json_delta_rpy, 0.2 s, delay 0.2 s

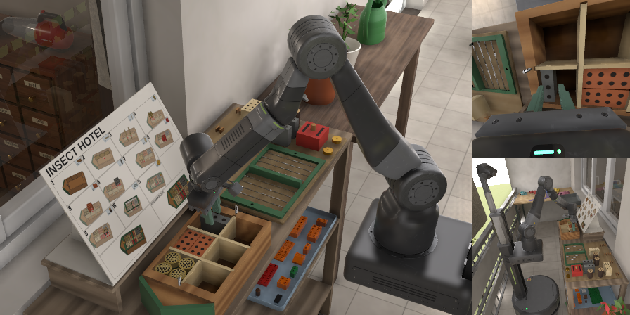R 502 169 930, -1 -24 -97, 3 97 -24, 29. Base. Camera -94 1282 1995, 35 -74 -58, -90 -43 0

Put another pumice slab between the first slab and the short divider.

{"arm": {"position": {"x": 0.0, "y": -0.3, "z": 6.0}, "rotation": {"roll": 0.1, "pitch": -0.2, "yaw": -0.3}}}
